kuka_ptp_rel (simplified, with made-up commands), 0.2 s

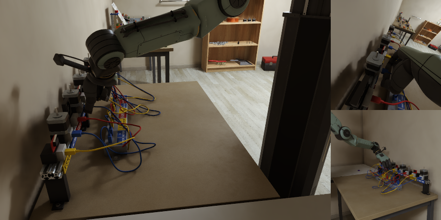R joints 12 41 38 -43 -84 127, 680 -288 99, 23 -22 -95, -59 -81 4, 3, tips 21 40 128, 24 72 131, 8 54 76, -14 52 68. Torso joints 776. Base. Camera 951 410 434, -57 -70 -43, -77 63 -1

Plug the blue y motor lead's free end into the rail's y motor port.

PTP_REL {A1 0.02, A2 0.80, A3 -1.49, A4 -0.07, A5 0.52, A6 0.47}
GRIP(0.0)
